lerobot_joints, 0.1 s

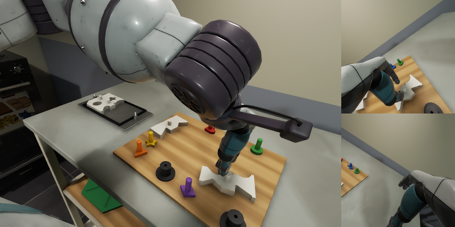R joints 10 66 83 126 80 -114 25, 383 -623 231, 1 0 -100, 94 -34 0, 119, tips 21 -14 152, 30 130 154, 6 130 155. L joints 143 -5 -92 114 68 -88 102, 485 -324 76, 0 1 -100, -94 33 0, 12, tips 21 -35 153, 23 -81 155, 9 -54 93. Torso joints 279. Camera 175 -281 362, 83 24 -51, 29 -96 3
{"right_j1.pos": 9.7, "right_j2.pos": 66.3, "right_j3.pos": 83.3, "right_j4.pos": 126.0, "right_j5.pos": 79.8, "right_j6.pos": -114.1, "right_j7.pos": 24.9, "right_grip.pos": 100, "right_thumb_x.pos": 21.3, "right_thumb_y.pos": -13.6, "right_thumb_z.pos": 151.9, "right_index_x.pos": 29.9, "right_index_y.pos": 129.6, "right_index_z.pos": 153.6, "right_middle_x.pos": 5.8, "right_middle_y.pos": 130.3, "right_middle_z.pos": 154.5, "left_j1.pos": 143.2, "left_j2.pos": -4.7, "left_j3.pos": -91.7, "left_j4.pos": 114.3, "left_j5.pos": 67.7, "left_j6.pos": -87.6, "left_j7.pos": 101.9, "left_grip.pos": 10, "left_thumb_x.pos": 21.4, "left_thumb_y.pos": -35.2, "left_thumb_z.pos": 153.0, "left_index_x.pos": 23.3, "left_index_y.pos": -81.3, "left_index_z.pos": 154.7, "left_middle_x.pos": 8.7, "left_middle_y.pos": -54.0, "left_middle_z.pos": 92.6, "t1.pos": 279.1}

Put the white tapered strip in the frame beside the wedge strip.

{"right_j1.pos": 9.7, "right_j2.pos": 66.3, "right_j3.pos": 83.3, "right_j4.pos": 126.0, "right_j5.pos": 79.8, "right_j6.pos": -114.1, "right_j7.pos": 24.9, "right_grip.pos": 100, "right_thumb_x.pos": 21.2, "right_thumb_y.pos": -13.5, "right_thumb_z.pos": 151.9, "right_index_x.pos": 30.0, "right_index_y.pos": 129.5, "right_index_z.pos": 153.6, "right_middle_x.pos": 5.7, "right_middle_y.pos": 130.2, "right_middle_z.pos": 154.5, "left_j1.pos": 142.4, "left_j2.pos": -4.9, "left_j3.pos": -92.1, "left_j4.pos": 114.3, "left_j5.pos": 66.6, "left_j6.pos": -86.8, "left_j7.pos": 102.0, "left_grip.pos": 10, "left_thumb_x.pos": 21.8, "left_thumb_y.pos": -34.5, "left_thumb_z.pos": 153.6, "left_index_x.pos": 23.1, "left_index_y.pos": -81.6, "left_index_z.pos": 154.7, "left_middle_x.pos": 8.7, "left_middle_y.pos": -54.2, "left_middle_z.pos": 92.4, "t1.pos": 279.2}
